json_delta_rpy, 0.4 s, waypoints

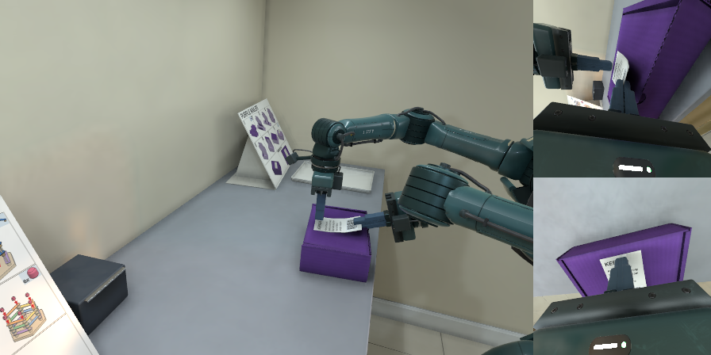R 532 -133 95, 0 0 -100, 8 -100 0, 0. L 435 -140 88, 94 8 -33, -33 -3 -94, 0. Base. Camera 440 671 480, 26 -90 -35, -95 -30 5

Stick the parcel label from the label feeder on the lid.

{"right": {"position": {"x": -2.5, "y": 1.3, "z": -16.0}, "rotation": {"roll": 0.4, "pitch": 0.3, "yaw": 0.1}}, "left": {"position": {"x": 0.0, "y": 0.0, "z": -2.0}, "rotation": {"roll": 0.0, "pitch": 0.1, "yaw": 0.0}}, "base": {"forward": 0.0, "left": -0.4, "turn_left": 0.0}}
